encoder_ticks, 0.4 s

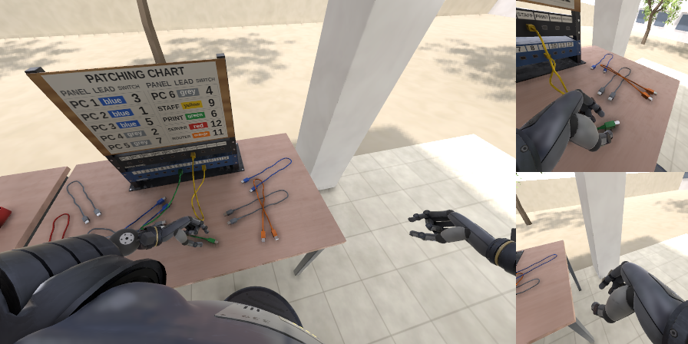R joints -12 41 25 118 73 -69 25, 449 -336 992, 9 64 -77, 99 -14 0, 17, tips 15 25 124, 15 69 126, 6 43 74, -10 40 66, -22 39 60. L joints -54 36 21 121 95 -37 -15, 268 279 846, 3 -69 -72, -100 -3 0, 18, tips 15 -24 124, 15 -70 125, 7 -43 74, -10 -40 66, -21 -39 59. Torso joints 754. Base. Head 18 50. Camera 123 24 1461, 61 20 -76, 31 -95 0
1915,2518,2333,3387,2883,1263,2329,17,15,25,124,15,69,126,6,43,74,-10,40,66,-22,39,60,1432,2458,2284,3420,3131,1622,1879,18,15,-24,124,15,-70,125,7,-43,74,-10,-40,66,-21,-39,59,754,0,0,2048,2255,2615

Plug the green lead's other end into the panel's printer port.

1916,2519,2332,3387,2882,1262,2331,17,15,24,124,15,69,126,6,43,74,-10,40,66,-21,39,60,1434,2459,2279,3417,3129,1626,1880,17,15,-23,125,15,-69,125,7,-44,74,-10,-40,66,-22,-40,59,753,0,0,2048,2255,2615
